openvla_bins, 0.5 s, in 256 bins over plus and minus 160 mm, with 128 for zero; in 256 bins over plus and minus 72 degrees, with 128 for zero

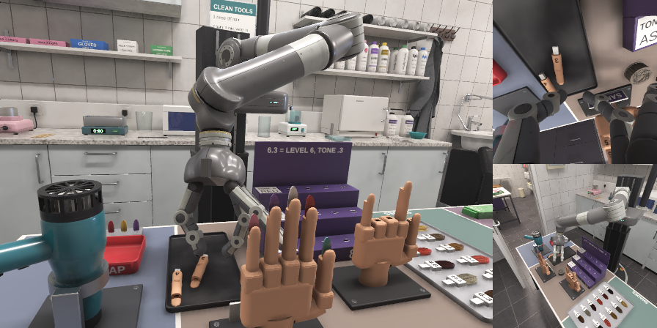R -59 146 504, 0 100 -7, 99 -1 -15, 28, tips 0 -27 176, 30 124 157, 0 25 178, -30 125 157. Camera 342, 5 -97 -22

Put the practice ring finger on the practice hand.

89 146 106 162 94 129 48 128 128 128 128 128 128 128 128 128 128 128 128
